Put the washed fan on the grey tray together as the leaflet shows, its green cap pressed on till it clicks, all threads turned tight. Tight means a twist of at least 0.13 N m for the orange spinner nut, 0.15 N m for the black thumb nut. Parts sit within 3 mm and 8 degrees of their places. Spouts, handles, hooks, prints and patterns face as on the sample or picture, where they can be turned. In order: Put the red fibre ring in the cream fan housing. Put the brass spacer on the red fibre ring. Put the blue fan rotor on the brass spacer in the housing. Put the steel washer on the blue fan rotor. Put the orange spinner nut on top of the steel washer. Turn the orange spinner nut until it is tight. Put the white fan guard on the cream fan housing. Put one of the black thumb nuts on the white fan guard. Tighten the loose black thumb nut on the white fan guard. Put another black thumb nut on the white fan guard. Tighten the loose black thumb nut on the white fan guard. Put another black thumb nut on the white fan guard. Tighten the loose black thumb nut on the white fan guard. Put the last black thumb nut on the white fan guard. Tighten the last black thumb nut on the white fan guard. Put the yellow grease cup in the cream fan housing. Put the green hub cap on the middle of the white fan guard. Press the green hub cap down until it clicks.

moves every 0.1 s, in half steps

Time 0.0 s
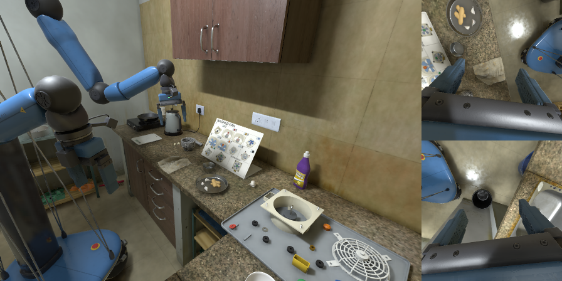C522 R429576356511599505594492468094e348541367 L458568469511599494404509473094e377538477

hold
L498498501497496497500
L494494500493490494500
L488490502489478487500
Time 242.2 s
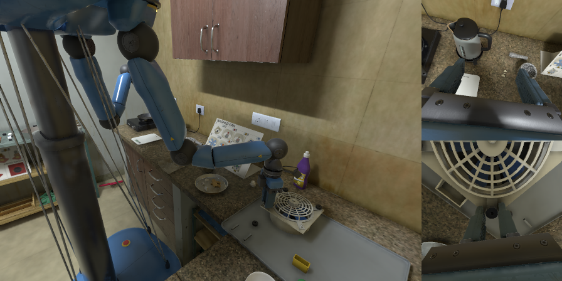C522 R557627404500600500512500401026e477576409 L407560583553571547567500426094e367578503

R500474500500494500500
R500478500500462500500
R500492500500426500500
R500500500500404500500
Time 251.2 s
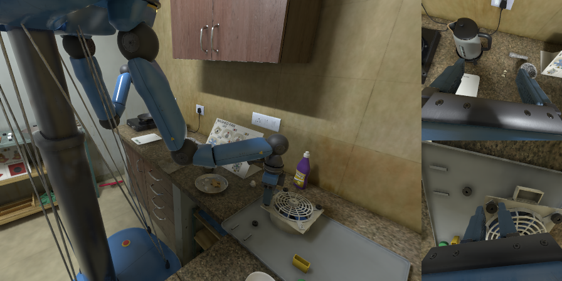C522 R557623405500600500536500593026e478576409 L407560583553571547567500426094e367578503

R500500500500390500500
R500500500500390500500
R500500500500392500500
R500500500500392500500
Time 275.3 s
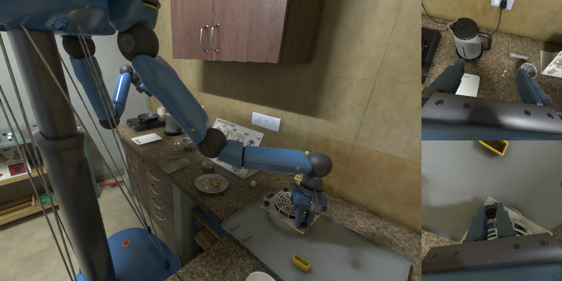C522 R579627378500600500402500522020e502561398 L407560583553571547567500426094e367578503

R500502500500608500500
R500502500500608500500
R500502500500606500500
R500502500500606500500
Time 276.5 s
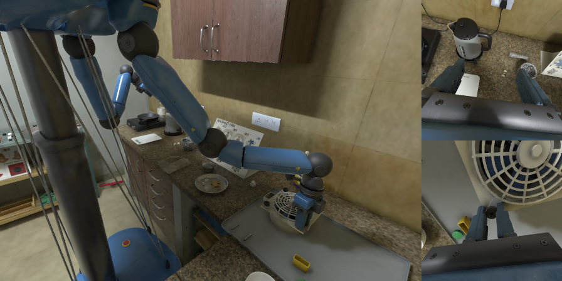C522 R579627379500600500583500556020e502561398 L407560583553571547567500426094e367578503

R500502500500608500500
R500502500500608500500
R500500500500606500500
R500500500500606500500
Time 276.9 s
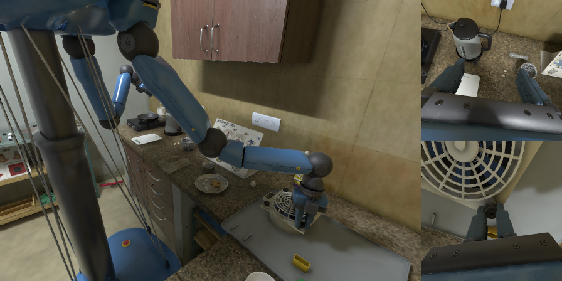C522 R579627379500600500595500469020e502561398 L407560583553571547567500426094e367578503

R500500500500608500500
R500500500500608500500
R500500500500606500500
R500500500500606500500
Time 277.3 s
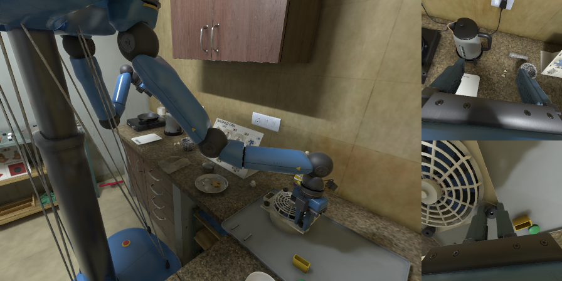C522 R579627379500600500543500410020e502561398 L407560583553571547567500426094e367578503

R500500500500600500500
R500500500500586500500
R500500500500552500500
hold
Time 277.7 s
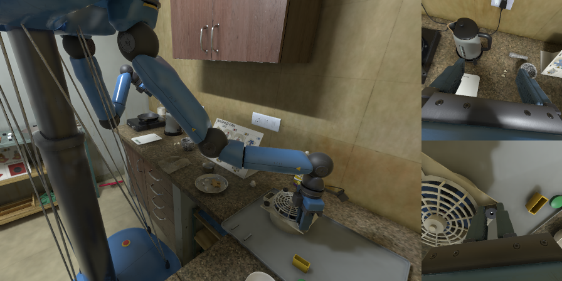C522 R579627379500600500493500400020e502561397 L407560583553571547567500426094e367578503

hold
hold
R500500500500500500510
R500500500500500500505
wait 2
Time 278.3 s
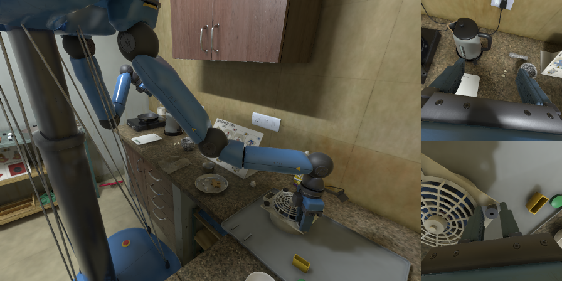C522 R579627379500600500493500400030e502561397 L407560583553571547567500426094e367578503

R500500500
hold
R500490500
R500476500
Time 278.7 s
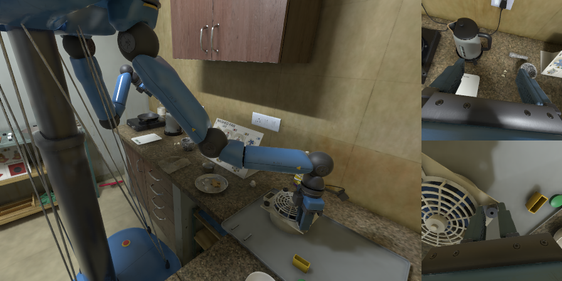C522 R579626379500600500493500400025e502561398 L407560583553571547567500426094e367578503

R500474500500480500500
R498486499500446500500
R498496499500418500500
R500500500500402500500
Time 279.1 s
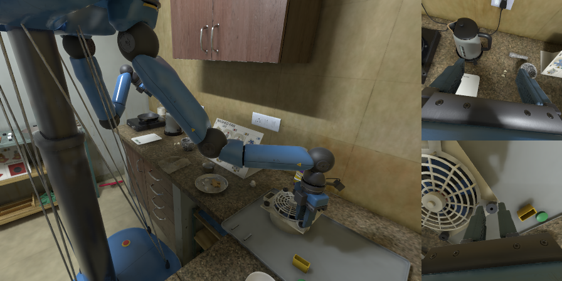C522 R579623378500600500538500408025e502561398 L407560583553571547567500426094e367578503

R500500500500396500500
R500500500500396500500
R499500502500396500500
R499500502500396500500
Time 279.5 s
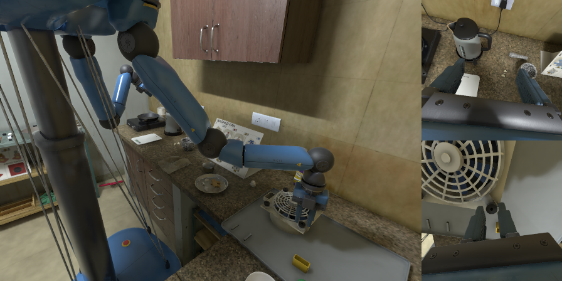C522 R579623379500600500588500453025e502561398 L407560583553571547567500426094e367578503

R500498500500396500500
R498500499500396500500
R498500499500396500500
R500500500500394500500
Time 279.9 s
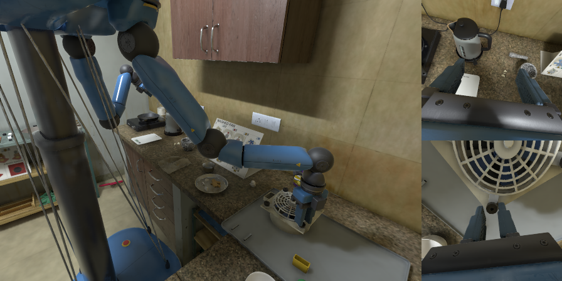C522 R579623379500600500592500539025e501562398 L407560583553571547567500426094e367578503

R500498500500394500500
R500500500499396502500
R498500499499396502500
R500500500500394500500
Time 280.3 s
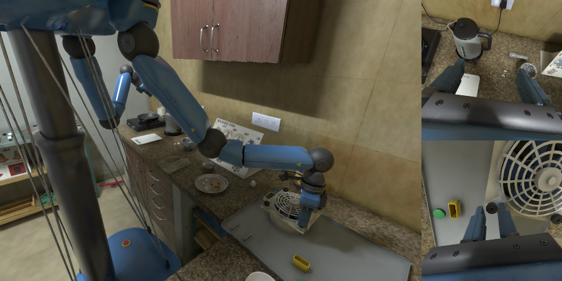C522 R579623378500600500536500593025e502562398 L407560583553571547567500426094e367578503

R500500500500396500500
R498500499500396500500
R498498499500396500500
R500498500500396500500
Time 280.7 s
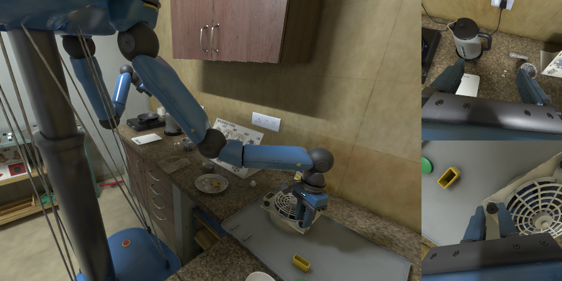C522 R579623378500600500459500591025e501562398 L407560583553571547567500426094e367578503

R500500500499396502500
R500500500499396502500
R500500500500394500500
R500498500500394500500
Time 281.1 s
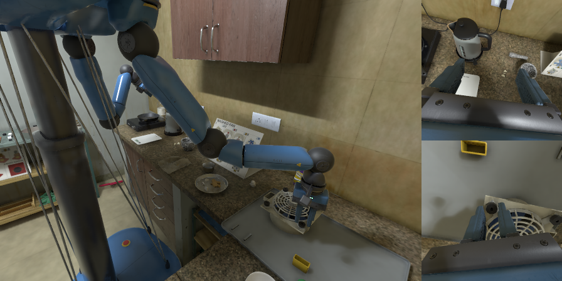C522 R579623378500600500406500534025e502561398 L407560583553571547567500426094e367578503

R500498500500400500500
R500500500500406500500
R500508500500432500500
R500522500500468500500
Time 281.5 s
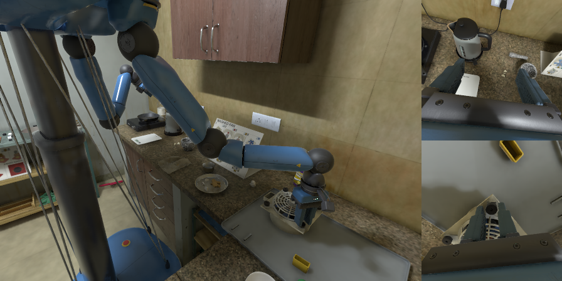C522 R579624378500600500403500477025e502561398 L407560583553571547567500426094e367578503

R500524500
R500512500
hold
R500500500
R500500500500500500492
hold
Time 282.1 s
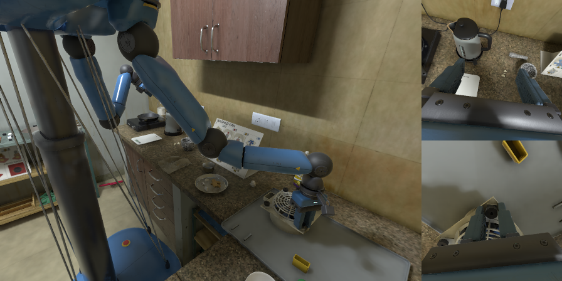C522 R579627378500600500403500475025e502561398 L407560583553571547567500426094e367578503

hold
hold
hold
hold
R500500500500520500500
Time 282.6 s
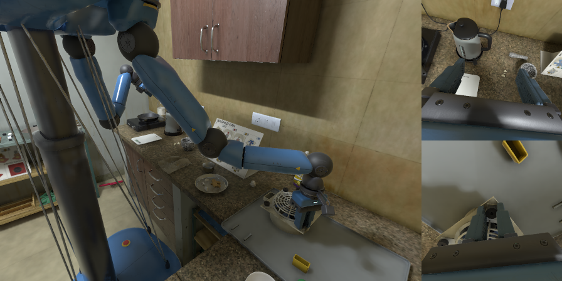C522 R579627378500600500403500475022e502561398 L407560583553571547567500426094e367578503

R500500500500554500500
R500500500500582500500
R500500500500598500500
R500500500500604500500
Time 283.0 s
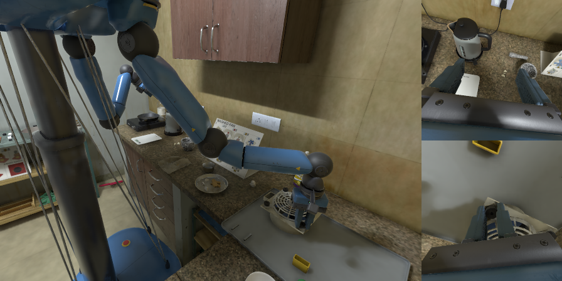C522 R579627378500600500405500530022e502561398 L407560583553571547567500426094e367578503

R500500500500604500500
R500500500500604500500
R500500500500604500500
R500500500500604500500
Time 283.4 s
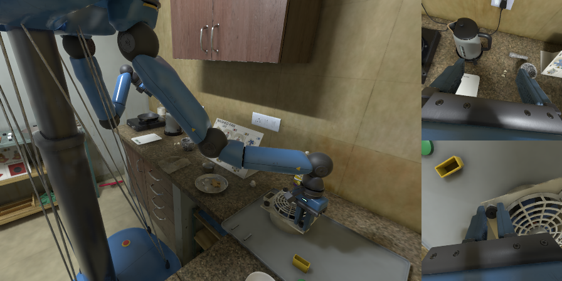C522 R579627379500600500454500589022e502561398 L407560583553571547567500426094e367578503

R500500500500606500500
R500500500500606500500
R500500500498604499500
R500500500498604499500
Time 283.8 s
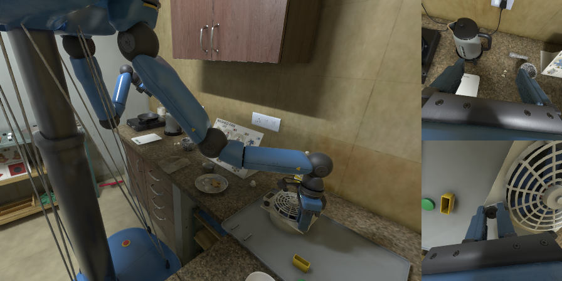C522 R579627379500600500532500595022e502561398 L407560583553571547567500426094e367578503

R500500500500606500500
R500500500500606500500
R500500500500604500500
R500500500500604500500
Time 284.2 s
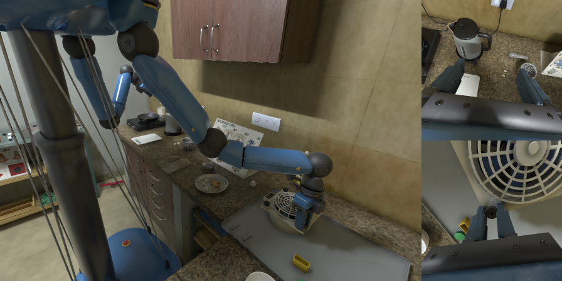C522 R579627379500600500590500544022e502561398 L407560583553571547567500426094e367578503

R500500500500604500500
R500500500500604500500
R500500500500606500500
R500500500500606500500
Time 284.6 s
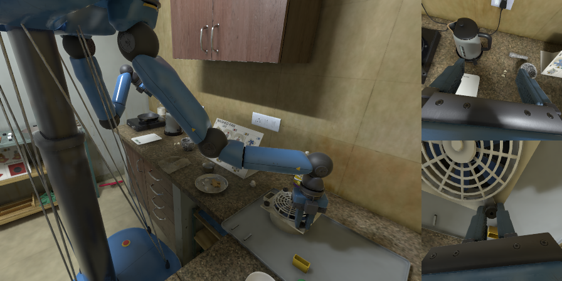C522 R579627379500600500594500466022e502561398 L407560583553571547567500426094e367578503

R500500500500604500500
R500500500500604500500
R500500500500604500500
R500500500500602500500
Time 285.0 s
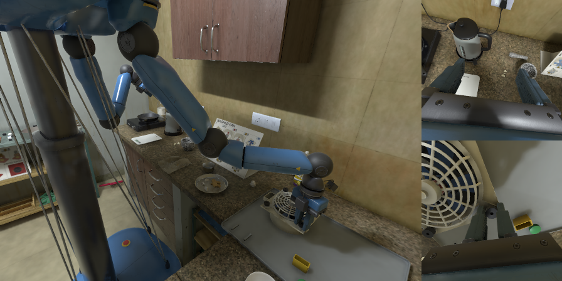C522 R579627379500600500542500409022e502561397 L407560583553571547567500426094e367578503

R500500500500594500500
R500500500500568500500
R500500500500532500500
hold
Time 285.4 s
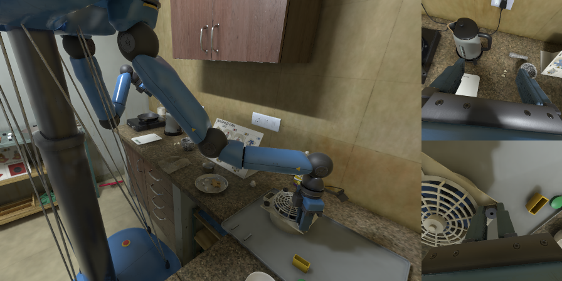C522 R579627379500600500494500400022e502561397 L407560583553571547567500426094e367578503

hold
R500500500500500500510
R500500500500500500504
R500496500
R500484500
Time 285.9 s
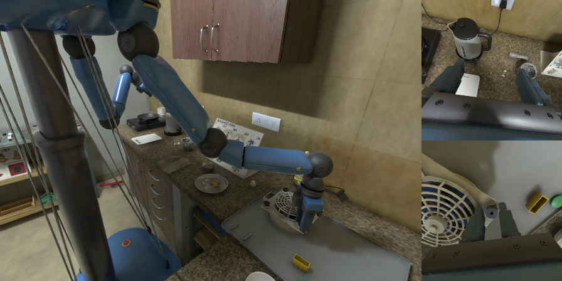C522 R579626379500600500493500400031e502561397 L407560583553571547567500426094e367578503

R500472500500494500500
R500478500500462500500
R500492500500428500500
R500498500500410500500
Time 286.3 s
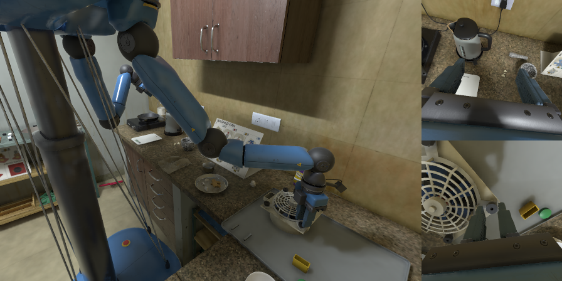C522 R579623379500600500530500404026e502561398 L407560583553571547567500426094e367578503

R500500500500400500500
R500500500500396500500
R497500500500396500500
R497498500500396500500
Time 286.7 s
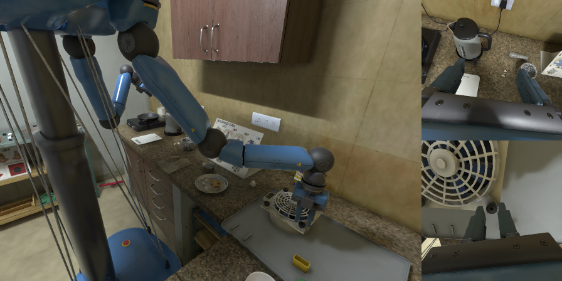C522 R579623379500600500588500453026e502561398 L407560583553571547567500426094e367578503

R500500500500396500500
R500500500500394500500
R500500500500394500500
R500500500500396500500
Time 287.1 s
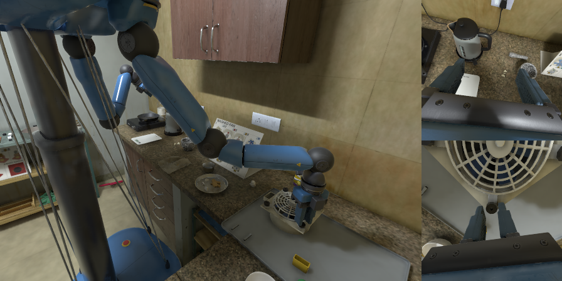C522 R579623379500600500598500521026e502562398 L407560583553571547567500426094e367578503

R498500499500396500500
R498498499500396500500
R500500500499396502500
R500500500499396502500
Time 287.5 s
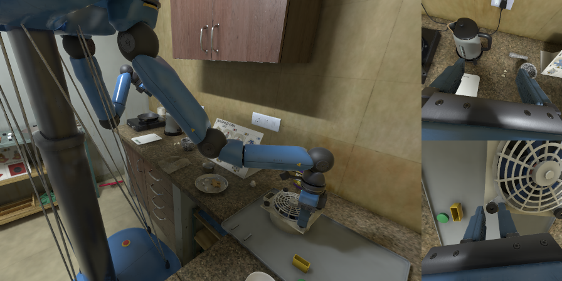C522 R579623379500600500554500584026e502561398 L407560583553571547567500426094e367578503

R500500500500396500500
R500498500500394500500
R498498499500394500500
R498500499500396500500
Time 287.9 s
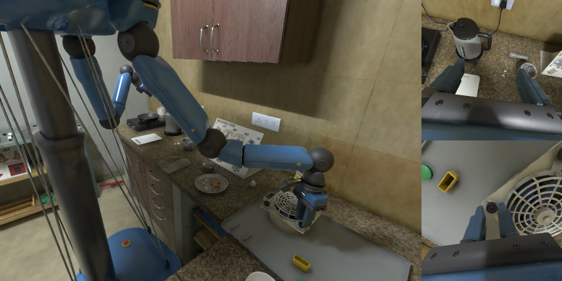C522 R579623378500600500468500595026e501562398 L407560583553571547567500426094e367578503

R500500500500396500500
R500500500500396500500
R500500500500396500500
R500500500500394500500
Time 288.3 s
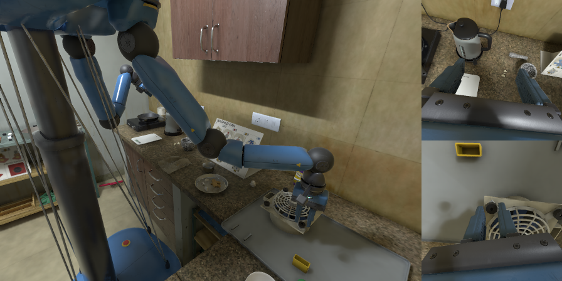C522 R579623378500600500410500544026e501562398 L407560583553571547567500426094e367578503

R500498500500396500500
R500498500500404500500
R500502500500416500500
R500516500500448500500
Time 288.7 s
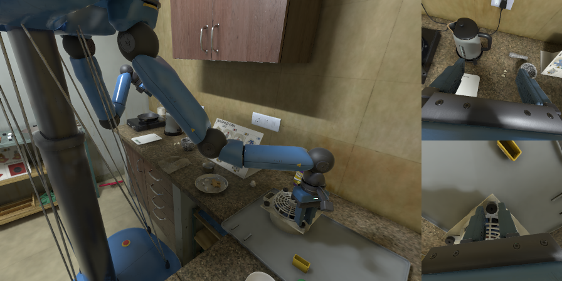C522 R579624379500600500402500479026e502561397 L407560583553571547567500426094e367578503

R500528500
R500520500
hold
hold
